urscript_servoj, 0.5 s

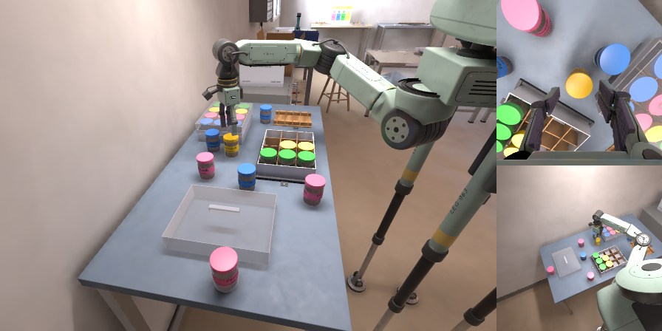R joints 57 108 -86 90 -72 94 -3, 757 -100 120, 0 0 -100, 60 -80 0, 66. Torso joints 597. Base. Camera 526 656 506, 18 -80 -58, -98 -21 -1
servoj([1.0025, 1.8784, -1.4928, 1.5631, -1.2621, 1.6459, -0.0552])
rq_move(114)
set_torso([0.597])
set_base([0.000, 0.000, 0.0000])

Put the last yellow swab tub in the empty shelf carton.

servoj([1.0079, 1.8341, -1.5370, 1.6000, -1.3058, 1.5940, -0.0400])
set_base([0.000, 0.000, 0.0001])
